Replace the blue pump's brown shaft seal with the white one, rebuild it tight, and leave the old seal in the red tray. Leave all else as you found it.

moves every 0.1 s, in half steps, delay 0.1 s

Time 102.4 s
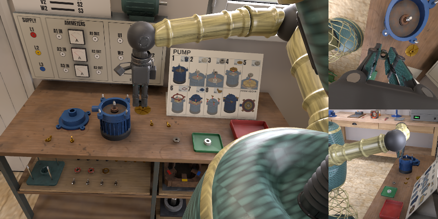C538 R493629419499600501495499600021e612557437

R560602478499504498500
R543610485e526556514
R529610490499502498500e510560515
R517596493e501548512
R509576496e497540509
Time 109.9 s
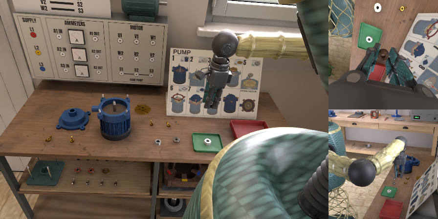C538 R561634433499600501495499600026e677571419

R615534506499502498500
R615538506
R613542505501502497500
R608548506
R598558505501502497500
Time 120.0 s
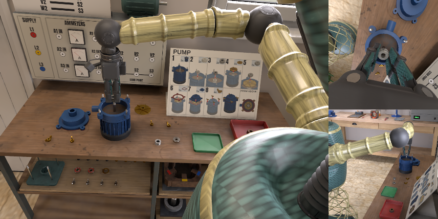C538 R465630428500600500490500599026e585560437

R503526501
R501534502e500524507
R500534500
R500536500
R499534498
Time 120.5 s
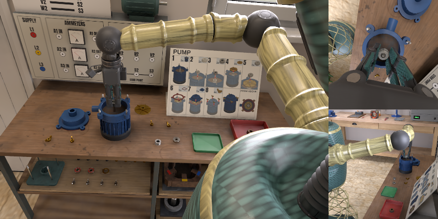C538 R466636428500600500490500599026e585564438

R501534497
R502530499
R500518500
hold
hold
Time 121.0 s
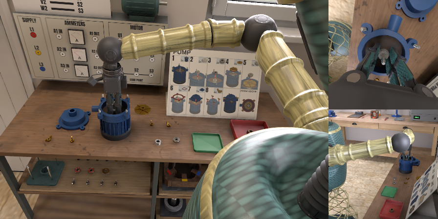C538 R466644428500600500490500599026e584567439

R500506500500500500520
hold
hold
hold
hold
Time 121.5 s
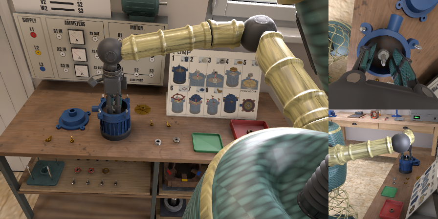C538 R466645428500600500490500599046e584567439

hold
R499490498
R499474498
R499460498
R500450500
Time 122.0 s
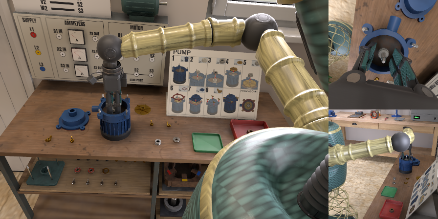C538 R466641428500600500490500599046e584566439

R514442495500502500494
R538434488
R569450477500504500500
R598482466499504498500e593488504
R612522462499506498500e602506507
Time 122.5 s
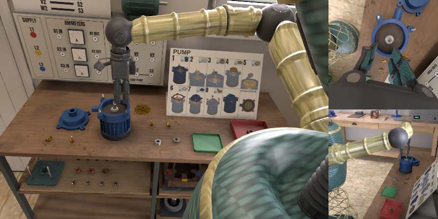C538 R476627424499600501492499600040e594557437

R612550465499506498500e598516505
R601572467499506498500e587528506
R586588470e571540507
R569602477499504498500e552546508
R551610482e531554510
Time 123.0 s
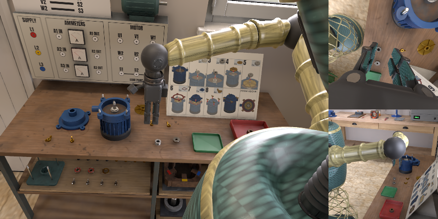C538 R503644416500600501496499600040e618563439

R531598488
R515576494
R505546497
R499518498
hold
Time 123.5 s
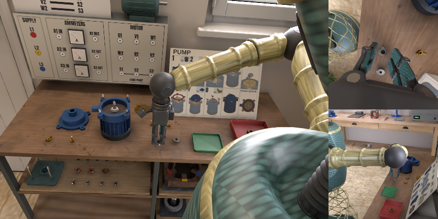C538 R509665413500600500497500600040e622574441

hold
R502520499
R502538499
R502530499
R500508500
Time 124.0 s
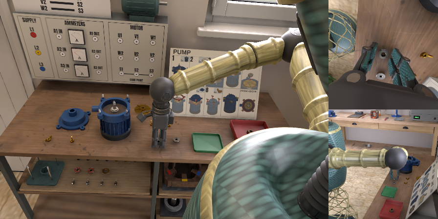C538 R510670413500600500497500600040e621576442

hold
R500498500500502500460
hold
R500500500500500500500
R499500498
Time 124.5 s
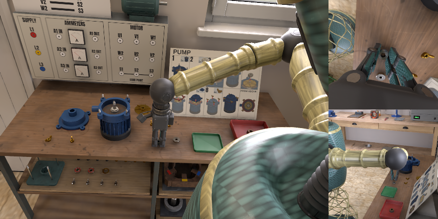C538 R510670414500600500498500600022e621577442

R499496498
R500478500
R500462500e509484496
R499470498e506492498
hold
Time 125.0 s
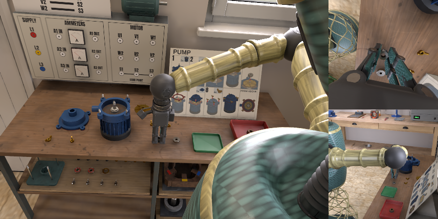C538 R510665413500600500498500600021e622574441

hold
hold
R498474501
R494444502
R485412503
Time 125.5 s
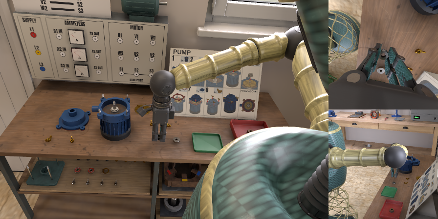C538 R510661414500600500498500600021e623573441

R476394507500498500500
R462388512e479448488
R446392517500498500500e462456490
R428406523500496500500e442464494
R412418527500494500500
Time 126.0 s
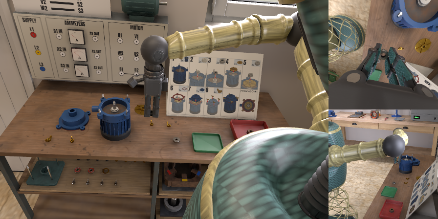C538 R499633417500600500496500600021e619560438

R398440531500494500500
R391460536500494500500
R394496536
R403526532503496501500
R434544521
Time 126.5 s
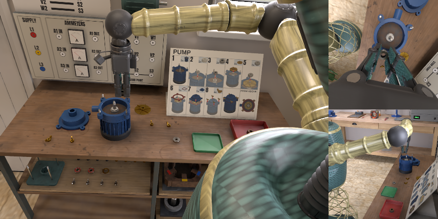C538 R472623426501600499492501600021e594555437

R470544509
R492528503
R501510502501498502500
R500502500
R499502498500500500500
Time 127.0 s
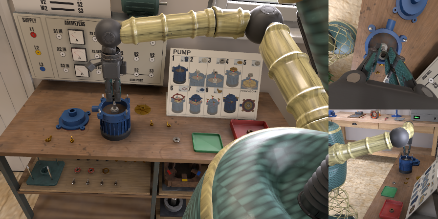C538 R466630428500600500490500599021e585559437

R500504500
R500514500
R500528500500498500500
R500536500e498528508
R500538500e500524507
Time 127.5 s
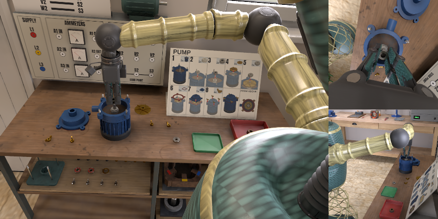C538 R465634428500600500489500599021e585561437

R500536500e499518506
R499530498
R500518500
R500508500
hold
